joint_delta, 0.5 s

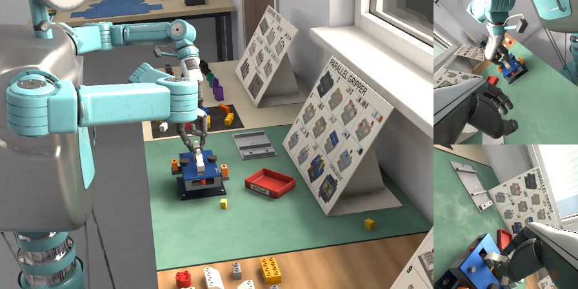R joints 92 -12 -99 96 46 -114 97, 428 59 106, 5 -37 -93, 100 -1 6, 3, tips 16 33 124, 16 57 126, 7 45 63. L joints 62 72 -51 106 108 -71 -53, 450 302 132, 0 1 -100, -19 98 1, 20, tips 15 -29 124, 24 -64 126, 6 -65 125. Torso joints 234. Base. Camera 301 -1359 773, 11 90 -42, 99 -15 -6

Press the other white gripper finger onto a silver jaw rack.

R465506504494460497484497t502530487i506469484m500500500 L502498500497500498500501t500500500i500500500m500500500 T499 B500500500
